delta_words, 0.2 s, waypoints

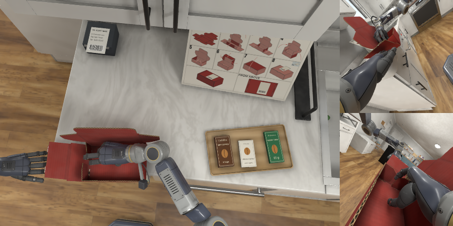R -237 1033 141, -49 87 0, -87 -49 1, 73, tips 15 7 124, 23 85 125, 6 106 125, -10 40 66, -21 39 59. L -483 1074 109, 31 95 3, -95 31 -10, 30, tips 55 -104 74, 26 -141 100, 5 -156 99, -18 -145 97, -40 -123 85. Base. Camera 1990, 0 95 30, 100 -1 0

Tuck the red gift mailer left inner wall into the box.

R right 12 up 7 near 2 tipright 3 close 40t502532495i499485499m500476499r500500497l500500498 L left 24 down 3 away 6 cw 1 tipright 1 close 1t500500500i501497496m500502503r500500500l500500500 B500500500
